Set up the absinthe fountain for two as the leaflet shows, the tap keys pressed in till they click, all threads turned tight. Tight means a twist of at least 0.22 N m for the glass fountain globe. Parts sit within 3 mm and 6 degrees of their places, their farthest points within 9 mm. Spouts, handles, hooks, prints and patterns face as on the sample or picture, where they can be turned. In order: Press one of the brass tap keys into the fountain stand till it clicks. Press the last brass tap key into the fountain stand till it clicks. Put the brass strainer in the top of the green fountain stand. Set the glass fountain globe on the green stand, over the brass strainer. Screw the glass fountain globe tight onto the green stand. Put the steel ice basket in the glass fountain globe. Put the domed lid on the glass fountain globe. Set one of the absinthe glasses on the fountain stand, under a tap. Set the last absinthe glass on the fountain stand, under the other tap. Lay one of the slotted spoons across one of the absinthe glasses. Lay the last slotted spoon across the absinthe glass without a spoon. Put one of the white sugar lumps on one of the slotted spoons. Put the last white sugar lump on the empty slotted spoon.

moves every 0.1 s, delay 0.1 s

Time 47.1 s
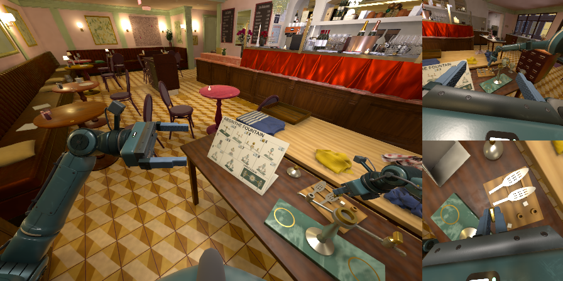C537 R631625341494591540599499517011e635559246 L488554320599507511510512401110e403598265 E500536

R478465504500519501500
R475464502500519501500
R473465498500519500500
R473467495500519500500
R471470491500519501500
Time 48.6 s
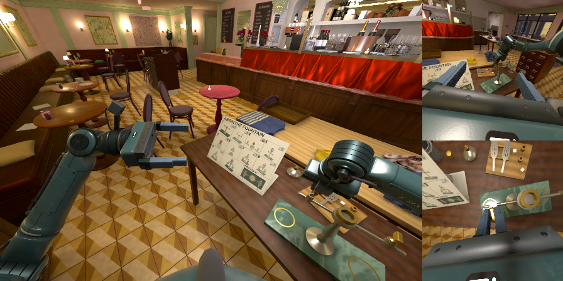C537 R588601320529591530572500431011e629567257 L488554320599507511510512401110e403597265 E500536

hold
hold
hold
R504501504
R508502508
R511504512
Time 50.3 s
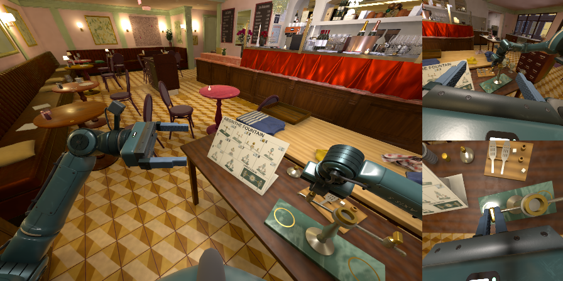C537 R593608325529591529572499430011e629568257 L488554320599507511510512401110e403597265 E500536

R500509500
R500510500
R501511500
R501513500
hold
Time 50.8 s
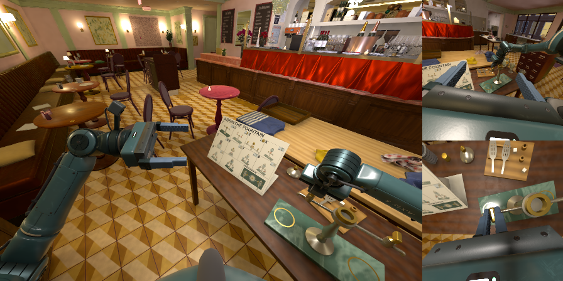C537 R594610326530590531572500430012e630569256 L488554320599507511510512401110e404598266 E500536

hold
R501508500
R501504500
R500500500
R500497500
R500496500
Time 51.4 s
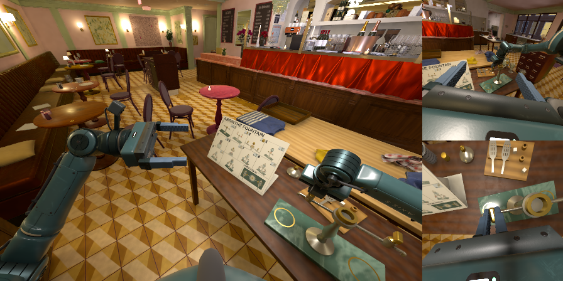C537 R593609325530591530572499430011e629569256 L488554320599507511510512401110e403597265 E500536

hold
hold
R500499500
hold
hold
hold
R500500500
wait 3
R500500500500500500517
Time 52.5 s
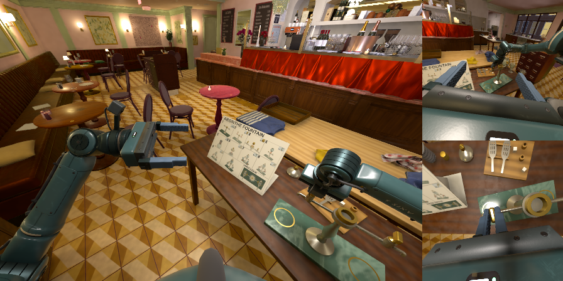C537 R593610325529591529572499430011e629569256 L488554320599507511510512401110e403597265 E500536

hold
hold
hold
R499499499
R498494498
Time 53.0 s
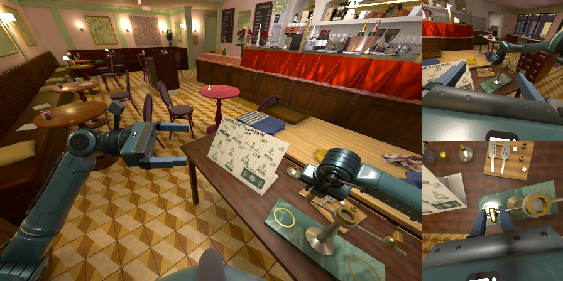C537 R593609325529591529572499430028e629569256 L488554320599507511510512401110e403598265 E500536

R497487496
R495480493
R497476494500498500521
R509477504501495500500
R523482515501491500500
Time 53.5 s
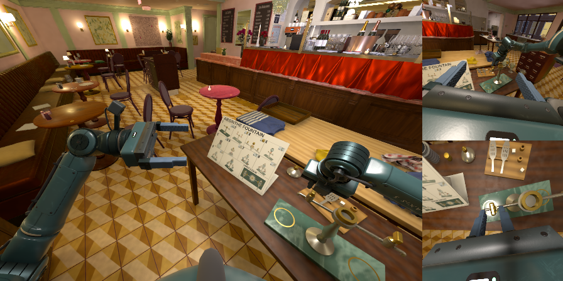C537 R592600323529591530573500432036e631565256 L488554320599507511510512401110e403598265 E500536

R534491522501487499500
R539503525502485499500
R540513526503484499500
R539520525503483499500
R538526523503483499500
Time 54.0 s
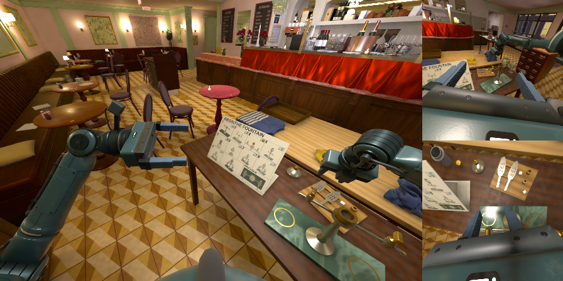C537 R613601337520589540590500456049e635556248 L488554320599507511510512401110e403598265 E500536

R536529521503483499500
R535531519503483499500
R534532519503483499500
R534534517502483499500
R532533515502484499500
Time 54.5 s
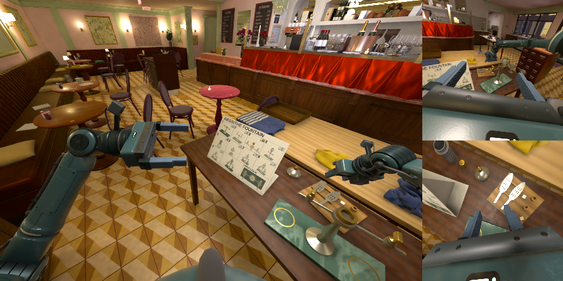C537 R630615346508587548599500483049e635559247 L488554320599507511510512401110e403597265 E500536

R527531512502486499500
R522526510502488499500
R515518507502491499500
R509510504501494500500
hold
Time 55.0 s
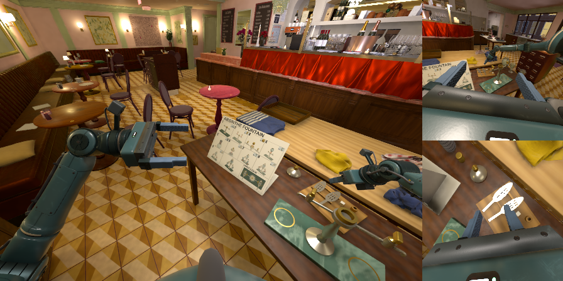C537 R642629352497586551600500505049e631567251 L488554320599507511510512401110e403597265 E500536

R501501500
hold
hold
B501499502
B507495511
B518488527
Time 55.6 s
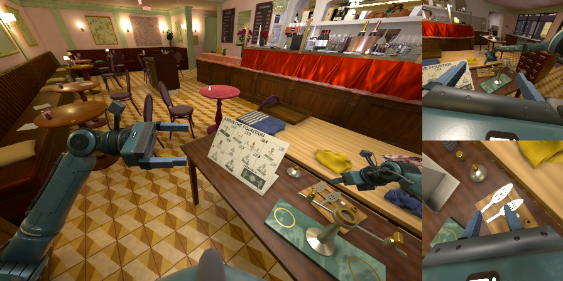C537 R643629352497586551600500506049e631567250 L488554320599507511510512401110e403598266 E500536

B530480544
R500502502500500500500 B538475557
B542473563
R500500500 B543472564
B538475557
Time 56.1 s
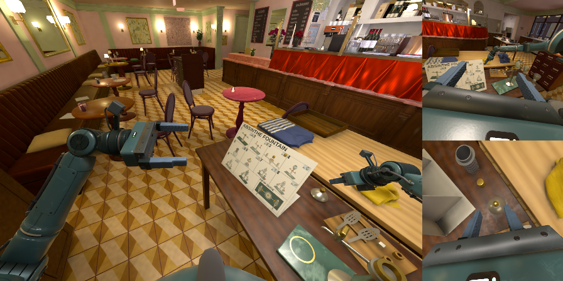C537 R643629352497586551600500506049e631567252 L488554320599507511510512401110e403598265 E500536

R500500500 B530480546
B519487530
hold
hold
R500499499 B500500500
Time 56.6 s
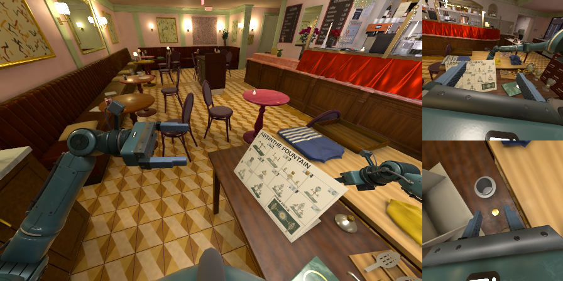C537 R643629352497586551600500506049e632567252 L488554320599507511510512401110e403598265 E500536

R501505500
R503514502
R504524500
R504531500
R500537501
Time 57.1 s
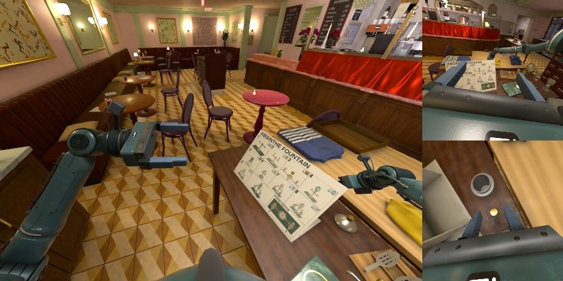C537 R644640352497586551600500506049e629572254 L488554320599507511510512401110e403598265 E500536

R497536501
R496526500
R496516500
R498507500
hold
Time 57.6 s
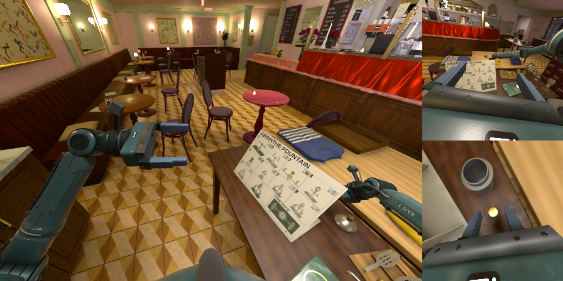C537 R643651352497586551600500506049e625578256 L488554320599507511510512401110e403597265 E500536

hold
R500500500
R500501500
R500504501
R499508502
R498514504
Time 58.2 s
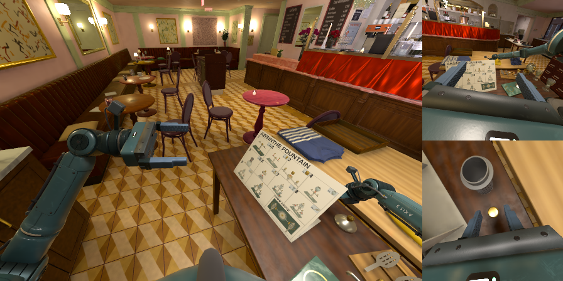C537 R643653353497586551600500506049e624579257 L488554320599507511510512401110e403598265 E500536

R498519504500501499500
R499518503
R499515502
R499511501
R500508500
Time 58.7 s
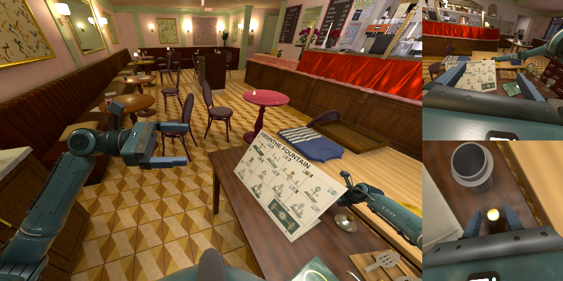C537 R642661354498586551600499506049e619584261 L488554320599507511510512401110e403598265 E500536

R501504500
hold
R500500500
R500500500500500500460
R500500500500500500460
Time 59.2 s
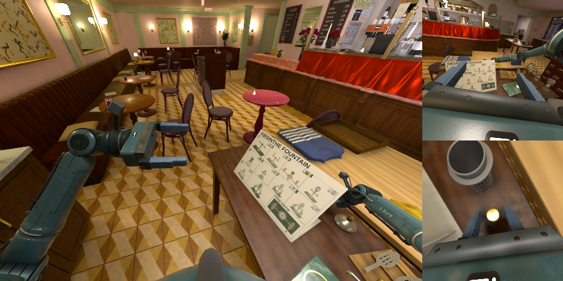C537 R642662354498586551600499506048e619584262 L488554320599507511510512401110e403598265 E500536

R500500500500500500460
R500500500500500500461
hold
hold
R500499500
R500495500
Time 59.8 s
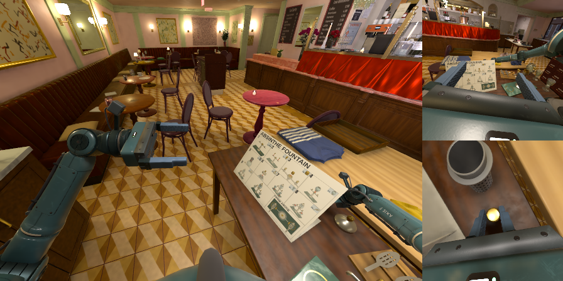C537 R642662354498586551600499505029e619584262 L488554320599507511510512401110e403598265 E500536

R500488500
R501477500
R502468499
R506459498
R508455498
